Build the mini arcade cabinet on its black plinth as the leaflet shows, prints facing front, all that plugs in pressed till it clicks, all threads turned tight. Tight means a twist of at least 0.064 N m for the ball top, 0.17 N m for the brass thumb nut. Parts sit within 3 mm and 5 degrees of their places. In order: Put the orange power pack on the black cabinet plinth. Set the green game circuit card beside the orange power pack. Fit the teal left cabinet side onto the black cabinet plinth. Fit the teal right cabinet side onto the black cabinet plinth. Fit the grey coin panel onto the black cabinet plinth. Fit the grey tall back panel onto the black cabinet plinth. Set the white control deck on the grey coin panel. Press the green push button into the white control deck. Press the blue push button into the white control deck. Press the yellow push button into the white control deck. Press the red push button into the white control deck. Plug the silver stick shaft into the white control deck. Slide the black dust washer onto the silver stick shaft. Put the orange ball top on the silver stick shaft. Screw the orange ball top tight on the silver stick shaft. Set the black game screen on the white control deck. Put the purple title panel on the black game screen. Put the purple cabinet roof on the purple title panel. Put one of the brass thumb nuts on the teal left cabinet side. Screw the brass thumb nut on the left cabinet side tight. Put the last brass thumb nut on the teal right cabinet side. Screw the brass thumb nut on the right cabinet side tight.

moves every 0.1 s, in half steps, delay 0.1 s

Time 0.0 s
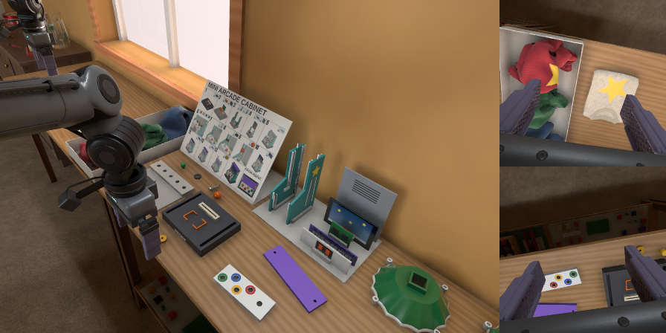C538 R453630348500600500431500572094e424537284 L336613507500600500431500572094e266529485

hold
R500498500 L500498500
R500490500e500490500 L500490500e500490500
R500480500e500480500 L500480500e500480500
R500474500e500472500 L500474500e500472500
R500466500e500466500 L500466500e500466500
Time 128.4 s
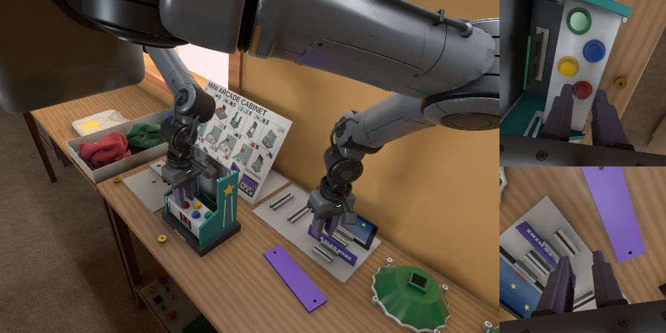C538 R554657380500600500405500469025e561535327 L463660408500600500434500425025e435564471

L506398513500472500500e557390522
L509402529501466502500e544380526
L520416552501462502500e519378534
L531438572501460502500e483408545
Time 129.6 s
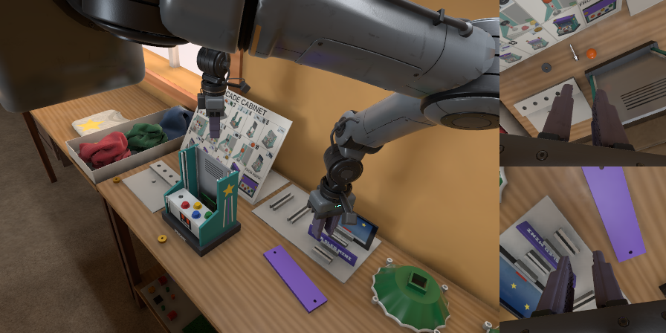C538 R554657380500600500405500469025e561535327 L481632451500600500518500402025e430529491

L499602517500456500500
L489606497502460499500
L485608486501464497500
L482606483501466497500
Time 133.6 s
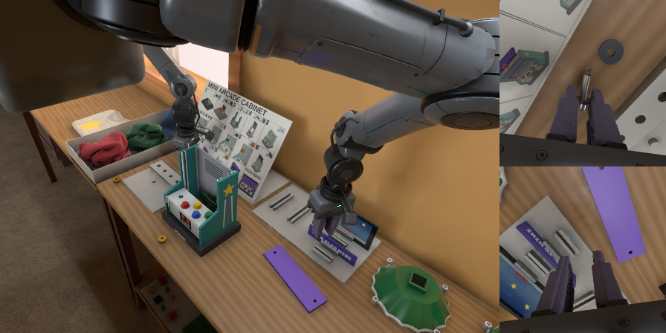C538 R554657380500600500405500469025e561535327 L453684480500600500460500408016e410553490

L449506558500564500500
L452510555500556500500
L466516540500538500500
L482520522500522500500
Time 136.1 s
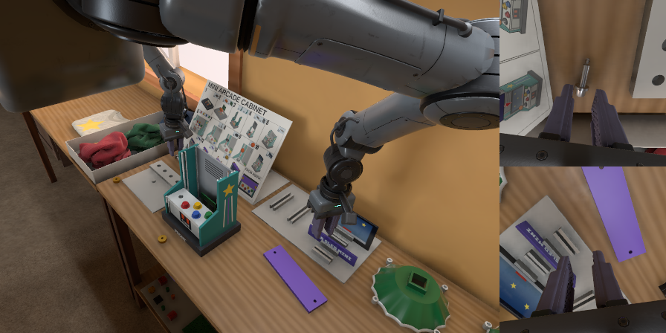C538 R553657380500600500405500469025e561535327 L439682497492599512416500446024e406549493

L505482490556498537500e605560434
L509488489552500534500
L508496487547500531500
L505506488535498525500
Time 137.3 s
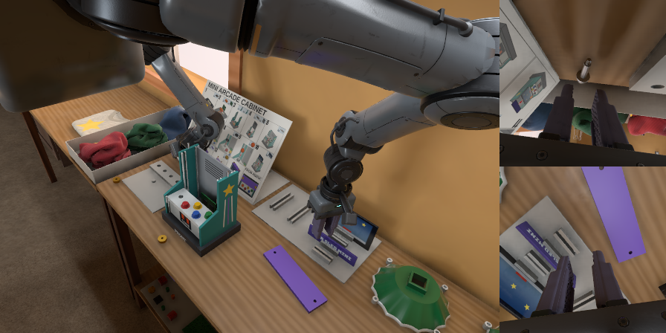C538 R554657380500600500405500469025e561535327 L441679493458566562417500444024e436571465

L504532501501506502500
L501536497500504500500e490528476
L500528500
L497516503
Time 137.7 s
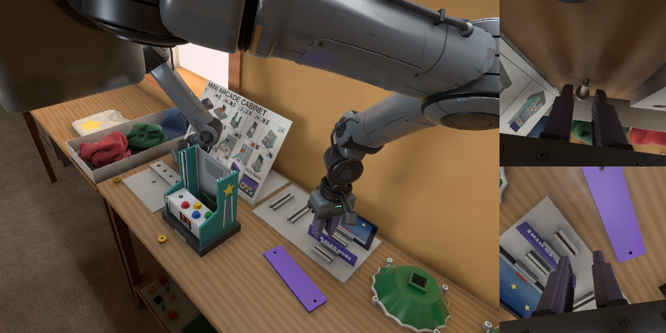C538 R554657379500600500405500469025e561535327 L442686493460566564415500447024e435575460

hold
hold
hold
L502502499499500498476
hold
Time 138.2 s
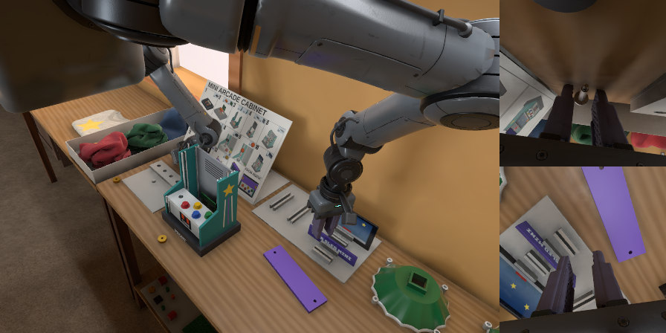C538 R554657380500600500405500469025e561535327 L441687493460566564415500447024e435576458

hold
hold
hold
hold
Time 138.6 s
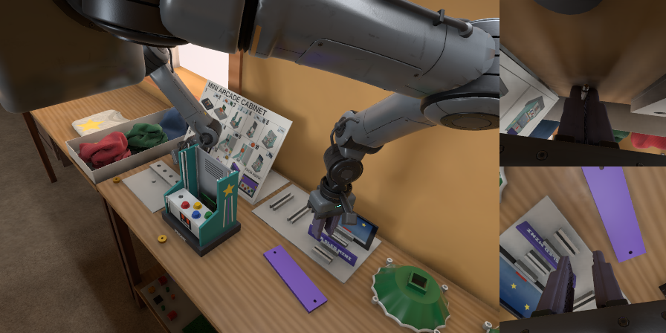C538 R554657380500600500405500469025e561535327 L442687493460566564415500447006e435576459

hold
hold
L495480497497498499500
L488460487492492496500
L470454465481478485500e448456588
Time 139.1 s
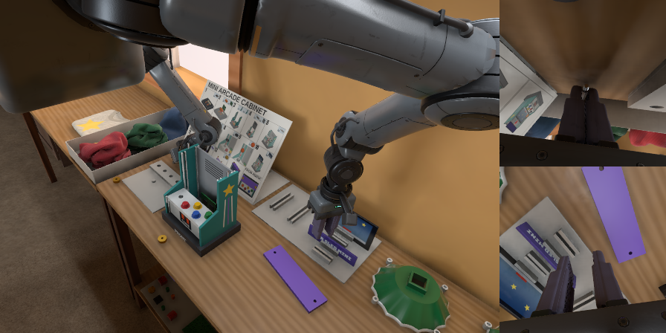C538 R554657379500600500405500469025e561535327 L441684492460567562416500446006e434575461

L455460436469466476500e412452601
L450466426463458468500
L454474420460450460500
L459478423462448453500
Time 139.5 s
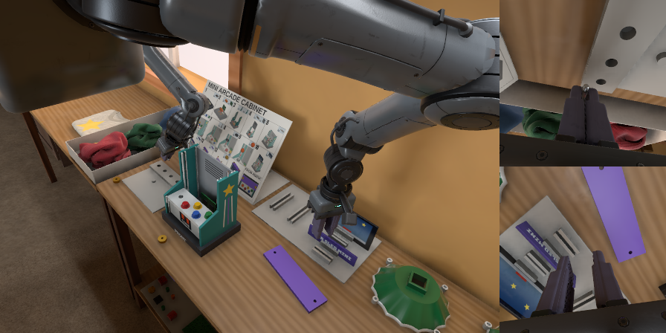C538 R554657380500600500405500469025e561535327 L432676479464587533433501425006e417565481

L464478425467448449500
L469478428473450446500
L476476430478450444500
L484474436483452445500
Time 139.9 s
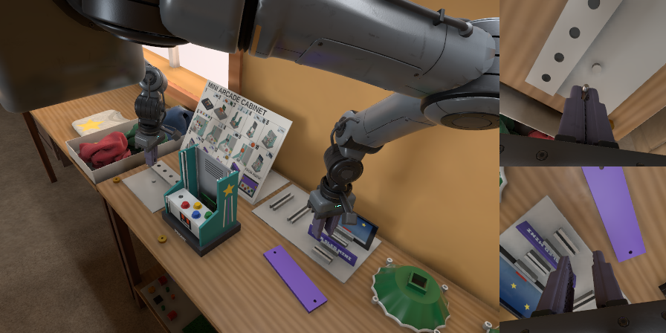C538 R554657380500600500405500469025e561535327 L424671463494600503467501406006e382555491

L496472439489454445500
L506472444494456447500e395484459
L513470448499460450500e418506452
L518470450504460453500e443526451
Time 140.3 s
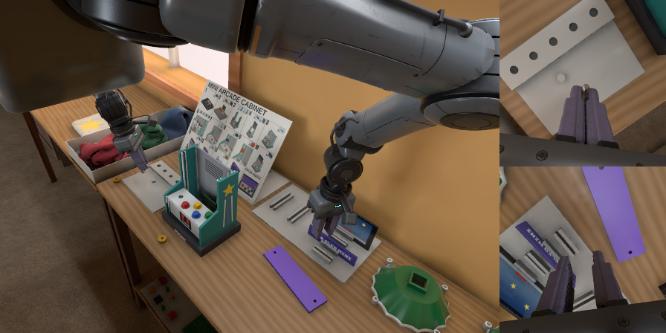C538 R554657380500600500405500469025e561535327 L424666451528596499498500400006e355548485

L529468451509460453500e463554442
L540466452512460452500e484582434
L553464448515458453500
L570458443517458455500
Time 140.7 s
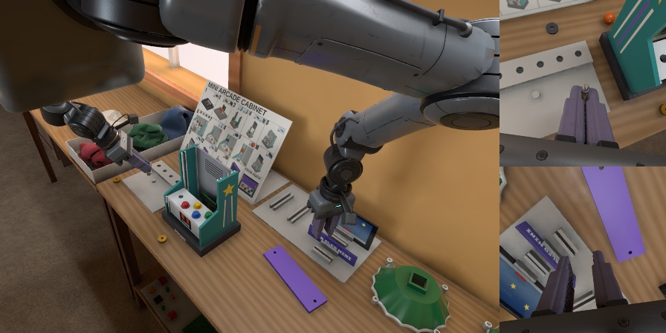C538 R554657380500600500405500469025e561535327 L430658440558580517527500404006e346559473

L580460433517466467500
L580468427
L579486429503496495500e538566415
L569512441e537552424
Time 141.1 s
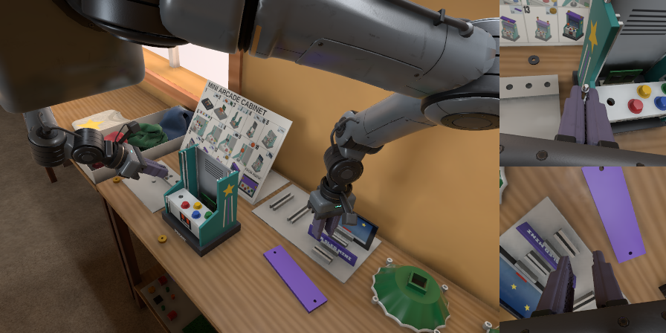C538 R554657379500600500405500469025e561535327 L449649424568562538549500413006e354583452

L547532456500500500500
L521538481
L503532497
hold
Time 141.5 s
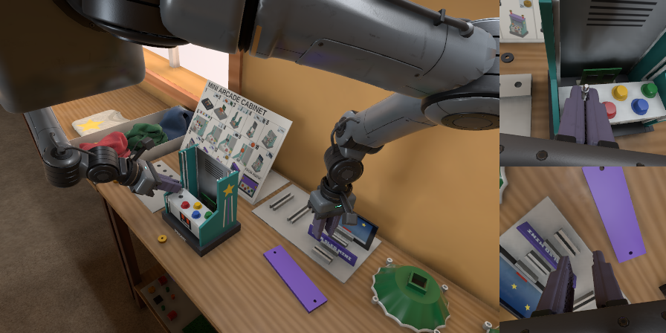C538 R554657380500600500405500469025e561535327 L458656416569561539549501413006e361592440

L500502500
hold
L500500500
hold
L502502499
L502506499498500501500
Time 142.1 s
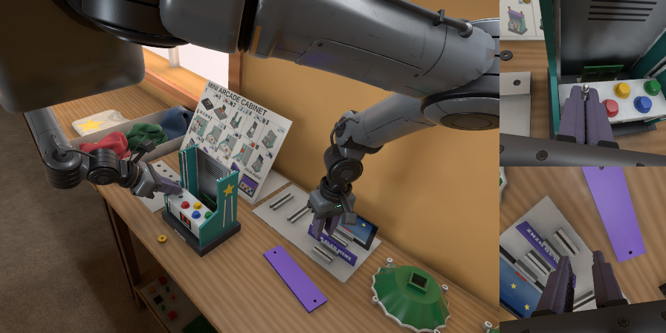C538 R554657380500600500405500469025e561535327 L457657416569562539549500413006e361592440

L500508500
L498510501
L500510500
L500510500
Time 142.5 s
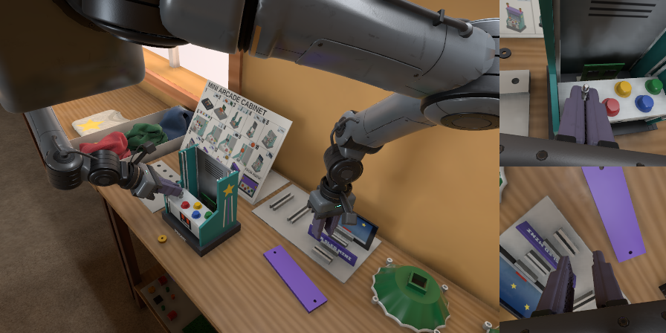C538 R554657380500600500405500469025e561535327 L458659416568562538549500413006e362592440

L500510500
L500510500
L500510500
L500512500
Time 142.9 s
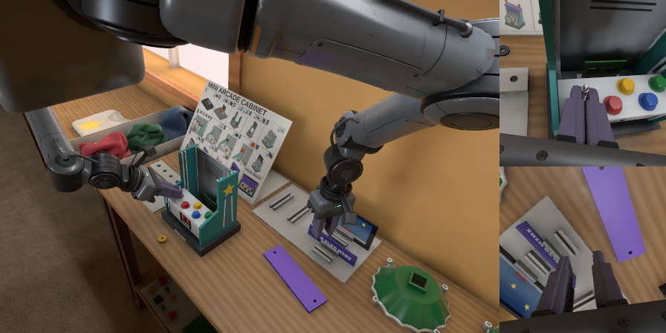C538 R554657380500600500405500469025e561535327 L458661416569562538549500413006e362592439

L500516500
L500522500
L497526499
L497526499
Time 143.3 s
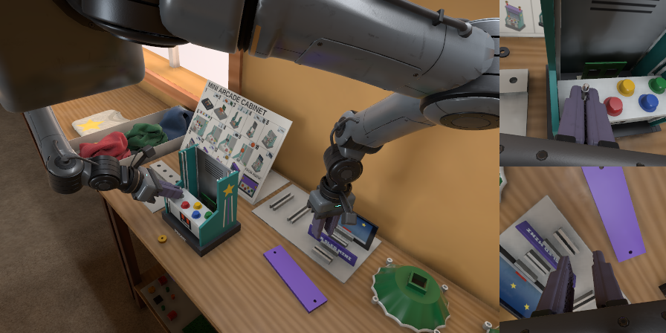C538 R554657380500600500405500469025e561535327 L458661416570560539549499413006e362592438

hold
hold
hold
L499510498
L499502498
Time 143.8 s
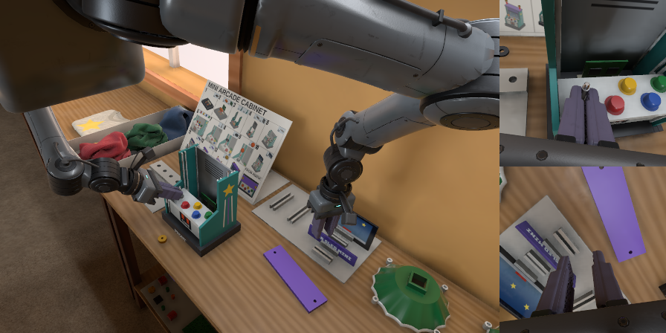C538 R554657380500600500405500469025e561535327 L458662416570560539549499413006e362593438

hold
hold
L499502498
hold
L499502498500500500510
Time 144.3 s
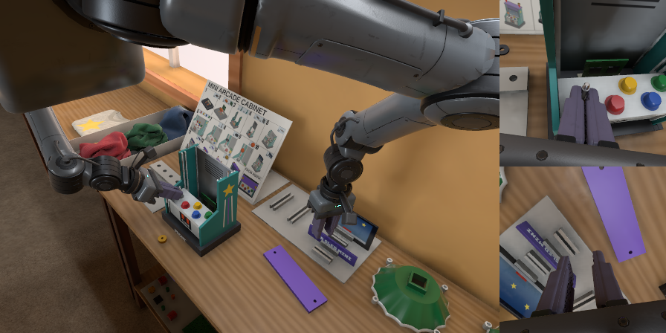C538 R554657380500600500405500469025e561535327 L458662416569561539549500413006e362593439

hold
L499502498499500503500
hold
hold
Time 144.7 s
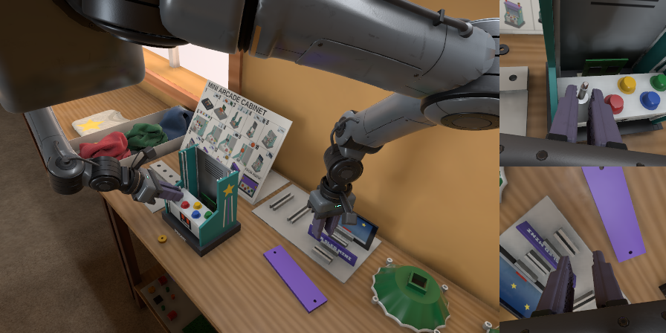C538 R554657380500600500405500469025e561535327 L458662416569561539549500413016e362593438

hold
L500468500
L495438506
L472440530
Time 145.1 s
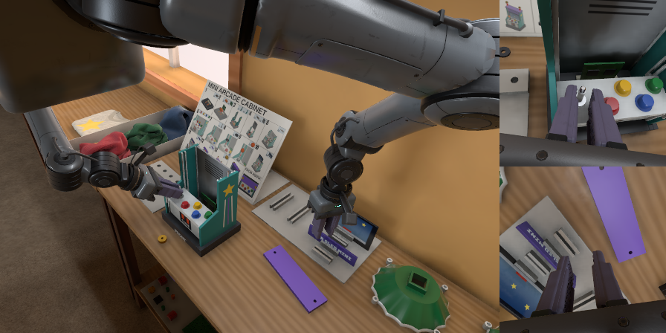C538 R554657380500600500405500469025e561535327 L458657416568562538549500413016e362592439

L446454557e454454562
L431474574
L428494579
L437512566
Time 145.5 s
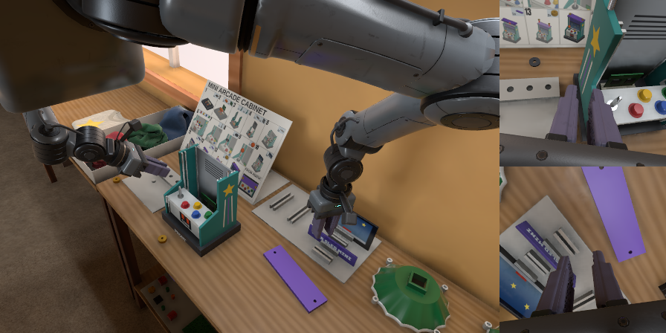C538 R554657380500600500405500469025e561535327 L445649429568562538549500413016e352583451

L452522548
L474516525
hold
L500502500
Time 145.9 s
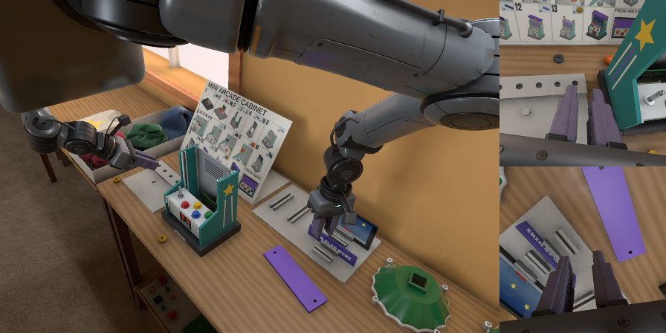C538 R554657380500600500405500469025e561535327 L437652438568562538549500413016e346573459

hold
hold
L502500499500502500500
L508500498497504499500
L511502496493506498500e510494518
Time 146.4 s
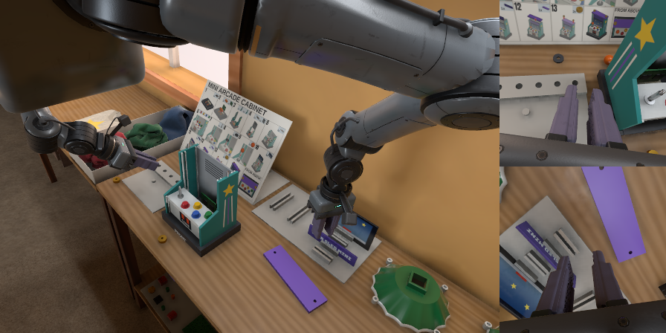C538 R554657380500600500405500469025e561535327 L437652438568562538549500413016e346573459

L515506493489508499500e515490527
L517508493485510500500e513484529
L515508489484512501500e513480534
L512510490483512505500e514474540
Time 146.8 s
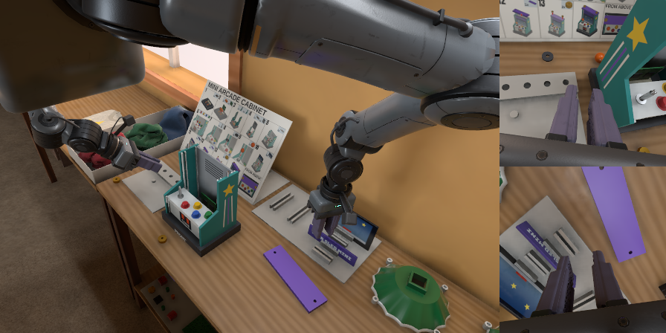C538 R554657380500600500405500469025e561535327 L440654436571564529543493410016e348571464

L506512492480514508500e516468543
L499514496478514511500e514462546
L486516502478510515500e512456546
L473518506479508521500e511452543
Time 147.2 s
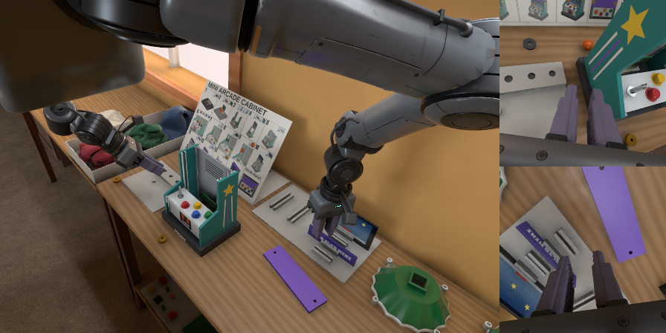C538 R554657380500600500405500469025e561535327 L442656435569571512535481408016e352564473

L462518514481506525500e506448540
L450514522482502529500e503444537
L441512531485498532500e500442534
L434508535489494533500e496444526
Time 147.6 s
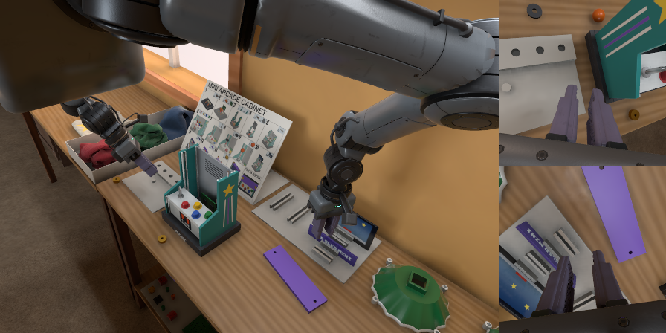C538 R554657380500600500405500469025e561535327 L433660438555583498536474410016e353553482

L426502540492492534500e496446520
L423498543494488533500e490448516
L424494545496486533500e486454509
L425490540497484532500e487458506
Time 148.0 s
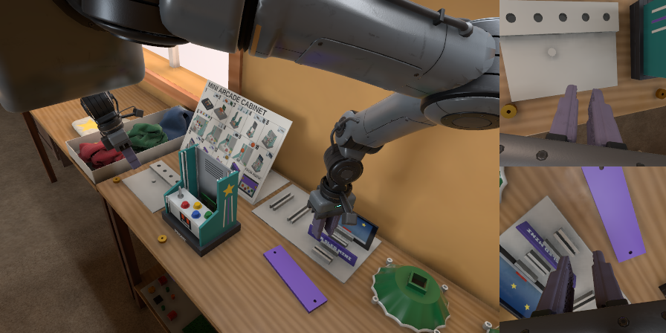C538 R554657380500600500405500469025e561535327 L419661445536593495546478414016e352541487

L432486538501484529500e489464504
L439484534501484525500e487470500
L444486530503486522500e487474500
L453486525502488518500e491480499
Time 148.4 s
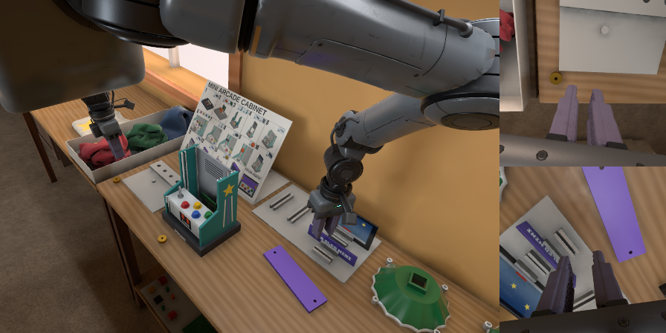C538 R554657380500600500405500469025e561535327 L403658454514599497560489421016e348533487

L464488518502490514500e493486498
L474490512503492510500
L485494507502494506500
L495498504
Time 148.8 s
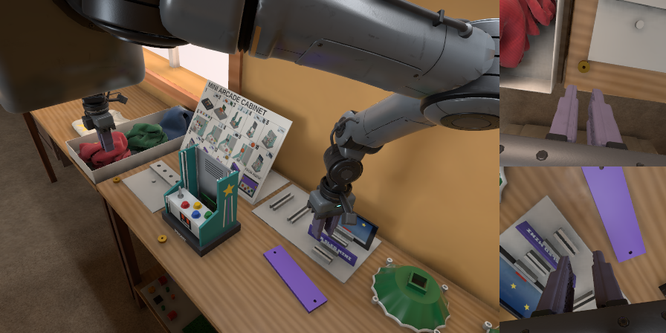C538 R554657380500600500405500469025e561535327 L393655460501600500569499427016e346529486

hold
hold
L526500502498494501526
L554502506500484500500e541526519
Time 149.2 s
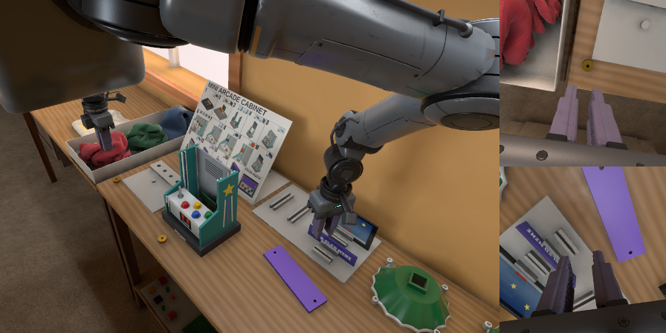C538 R554657380500600500405500469025e561535327 L393654460500600500570500429016e346529486

L579514511500472500500e560540525
L588528508498464501500e584552528
L595536510500458500500
L595538510500452500500
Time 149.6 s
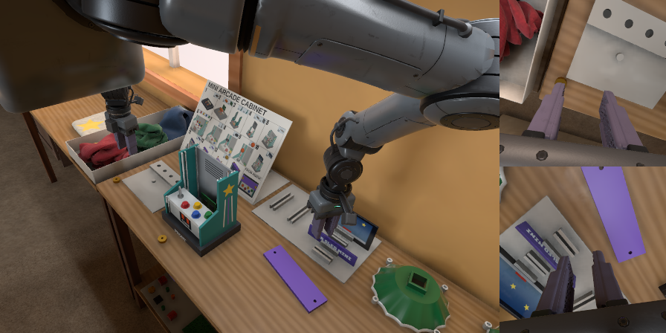C538 R554657380500600500405500469025e561535327 L411659462500600500585500447042e359537492

L595540510500446500500
L596540512500444500500
L596540512500446500500
L596540512500446500500
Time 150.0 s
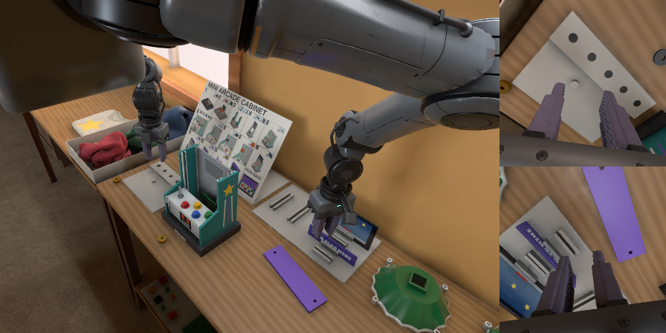C538 R554657380500600500405500469025e561535327 L432668465500600500599500485042e379548494

L595540510500448500500
L593542511500454500500
L585544511500462500500
L574542510500468500500e570532470
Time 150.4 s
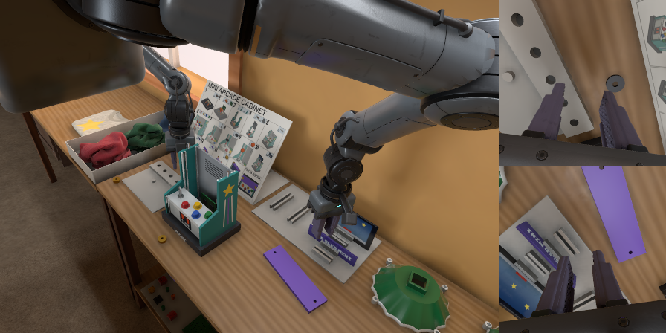C538 R554657380500600500405500469025e561535327 L454677467500600499597500523042e397559489

L550538507500478500500
L528534504502488499500
L511520501
hold
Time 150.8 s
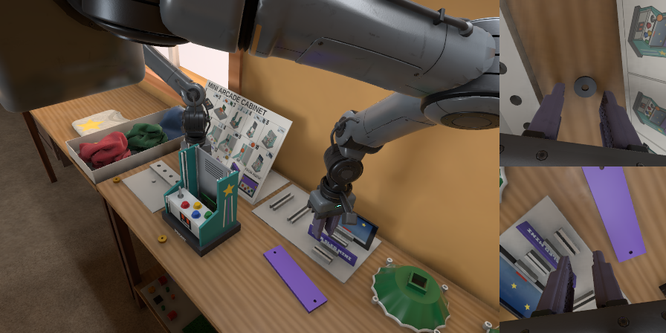C538 R554657380500600500405500469025e561535327 L463686468500600499593500537042e409566483

L501500502
hold
hold
hold
L499514503
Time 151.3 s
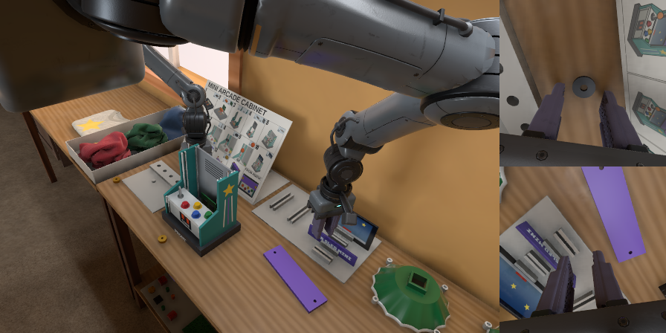C538 R554657380500600500405500469025e561535327 L464686468500600500593500536042e409566482

L501526502
L500520500
hold
hold
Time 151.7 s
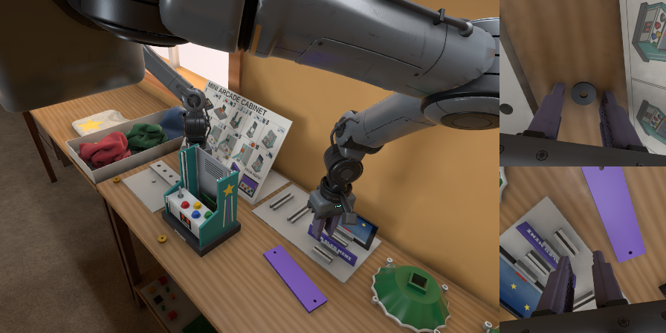C538 R554657380500600500405500469025e561535327 L464689469500600500593500536042e410568481

hold
L500500500500500500460
L500500500500500500460
L500500500500500500460
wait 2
L500500500500500500465
hold
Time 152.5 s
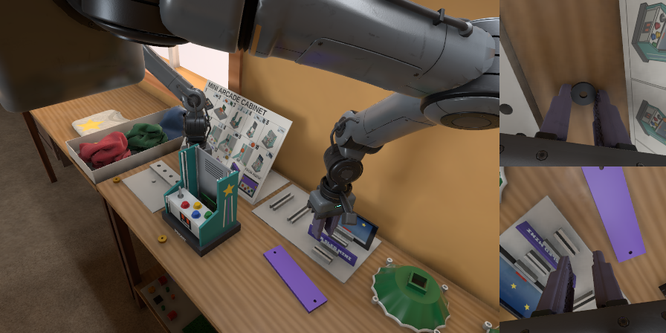C538 R554657380500600500405500469025e561535327 L464689469500600500593500536026e410568481

hold
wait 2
L500478500
L500452500
L501426502
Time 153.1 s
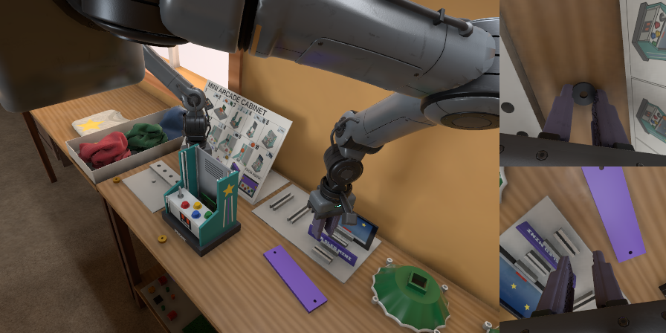C538 R554657379500600500405500469025e561535327 L464687468500600500593500537025e410567482

L500408500
L501398502e480450536
L500392500498502501500e484446534
L499390496
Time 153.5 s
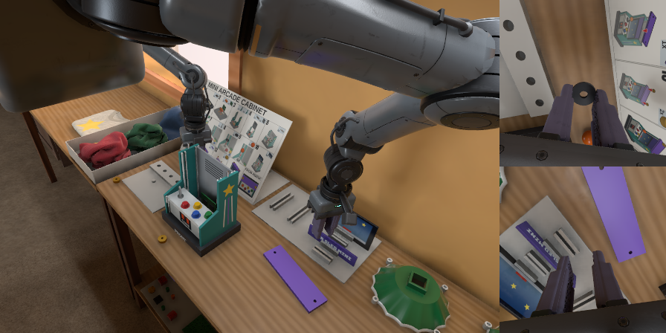C538 R554657380500600500405500469025e561535327 L464668469501600500593499536025e404558489

L496392489
L497396471501502502500
L498402454e521444519
L496416434500502500500e541428519
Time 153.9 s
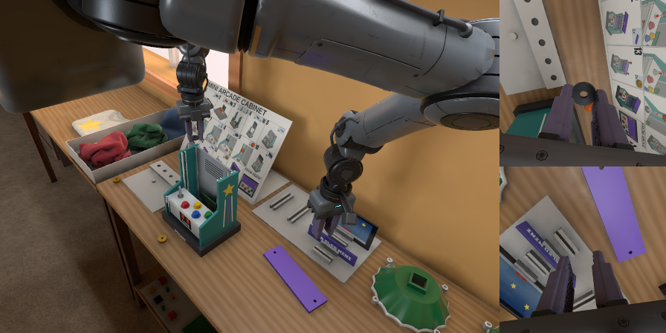C538 R554657380500600500405500469025e561535327 L463647467501600500593499536025e401548495

L493432418e560428511
L491448404499502503500e577438499
L491460398e592444486
L492468394499502503500e603448474
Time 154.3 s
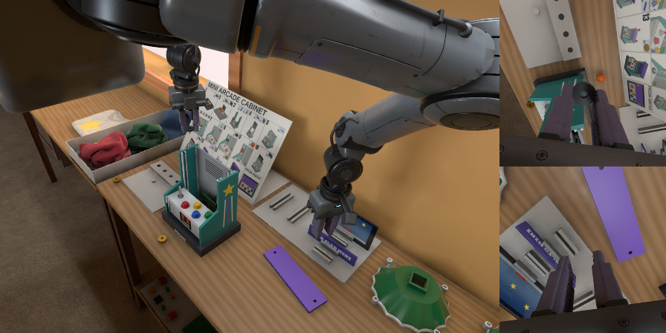C538 R554657380500600500405500469025e561535327 L462628448501600500594499534025e413533497

L490478394e595486462
L489506399500502500500
L492538406
L496570434
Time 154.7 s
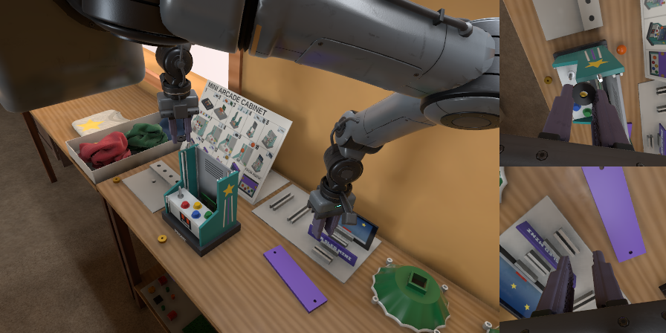C538 R554657380500600500405500469025e561535327 L460624425500600500595500532025e434530489

L498594465498502501500
L498596488
L499588498e488550487
L501566502
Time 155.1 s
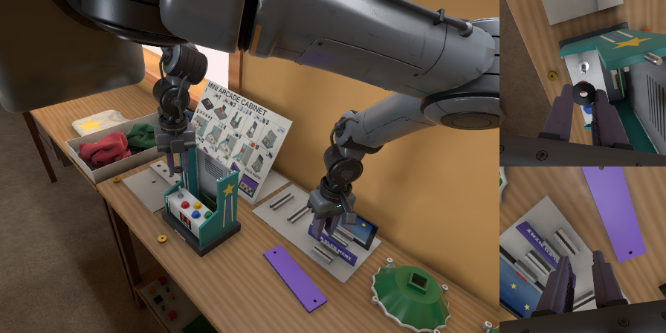C538 R554657380500600500405500469025e561535327 L459643415500600499595501531025e439545481

L501544502
L501522502
L500508500
L500500500
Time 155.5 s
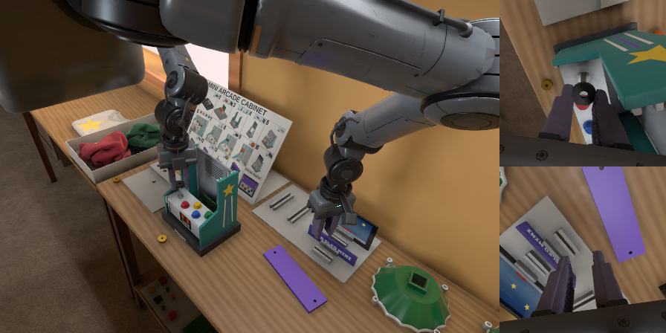C538 R554657380500600500405500469025e561535327 L459654415500600500595500531025e438551479

hold
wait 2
L500500500
L499502503
L499506503
